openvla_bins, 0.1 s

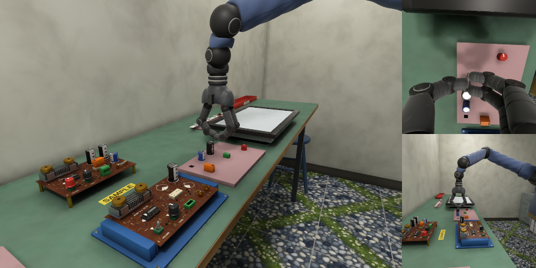R 54 12 791, 1 95 32, 84 17 -52, 0, tips 0 -13 159, 15 8 160, -15 9 160. Camera 311, -1 -95 -31

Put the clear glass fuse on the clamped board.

128 125 127 128 128 128 0 128 128 128 128 128 128 128 128 128
